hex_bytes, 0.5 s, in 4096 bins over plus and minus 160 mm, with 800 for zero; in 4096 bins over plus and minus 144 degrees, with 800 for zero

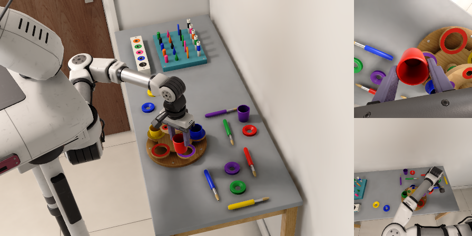R -103 1178 1193, 1 100 -1, -81 1 58, 49. Base. Camera 1334, -6 67 74, 100 10 0

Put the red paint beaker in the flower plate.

88BCB5A377FC7FB899A3D800800800
